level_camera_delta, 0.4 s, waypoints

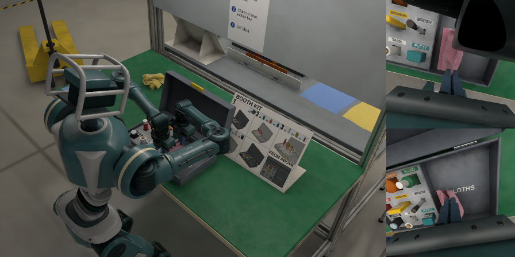R -42 1187 1293, -6 100 3, 69 7 -72, 3. L -112 1190 1225, 7 99 15, 71 6 -71, 3. Base. Camera 2094, 1 65 76, 100 -1 0

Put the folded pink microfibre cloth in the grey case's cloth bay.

R531538467508500507501 L531538468508500508501 B500500500
